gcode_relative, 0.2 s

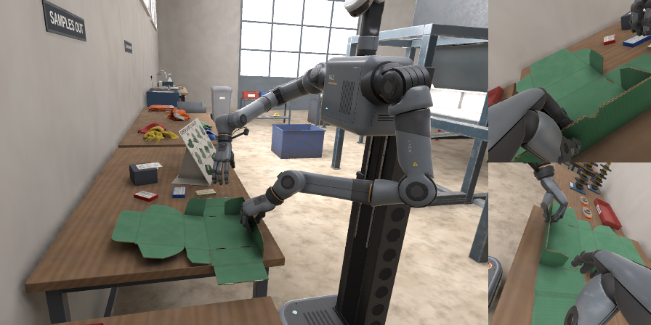R 465 -222 129, -18 -8 -98, 45 88 -16, 96, tips 17 -26 116, 30 118 116, 6 119 117, -19 119 114. L 439 61 49, 1 -27 -96, -100 9 -3, 0, tips 18 -34 122, 24 -47 124, 6 -47 122, -13 -46 120. Base. Camera 697 970 563, -23 -93 -30, -97 23 4

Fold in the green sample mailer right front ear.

T1 G91 G1 X-1.5 Y-36.8 Z-7.0 A0.0 B-1.0 C7.3 S96.0
